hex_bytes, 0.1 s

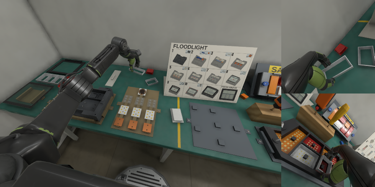R 743 459 88, 12 99 3, 26 -6 96, 46, tips 15 17 124, 24 78 125, 7 77 124, -10 43 56, -22 42 51. L -44 434 626, 0 100 -1, -49 -1 -87, 39, tips 15 -20 125, 24 -74 125, 7 -75 125, -10 -43 56, -22 -42 51. Base. Head 12 48. Camera 507, 0 74 67, 100 0 0

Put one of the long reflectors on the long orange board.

8027FD80C7F97E6800ADE8008008008008008008008008008008008008008008007FB8057FE800800800BF9800800800800800800800800800800800800800800800800800800800800
